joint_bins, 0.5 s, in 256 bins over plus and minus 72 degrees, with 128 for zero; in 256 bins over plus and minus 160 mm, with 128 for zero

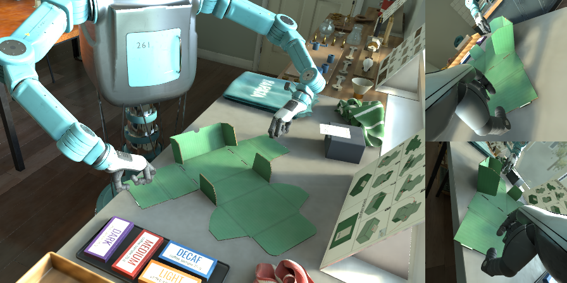R joints 79 47 -96 68 134 -52 -83, 536 -244 27, 3 12 -99, 18 98 13, 17, tips 17 24 107, 17 70 108, 7 44 74. L joints 67 54 -77 75 121 -54 -75, 515 271 27, 3 -12 -99, -25 96 -13, 17, tips 16 -24 106, 17 -70 108, 6 -44 75. Torso joints 315. Base. Camera 1247 -520 688, -68 49 -55, 54 84 8

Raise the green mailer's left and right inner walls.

128 129 127 128 129 127 125 46 128 128 128 128 128 128 128 128 128 127 130 128 129 129 128 126 46 128 128 128 128 128 128 128 128 128 128 128 128 128
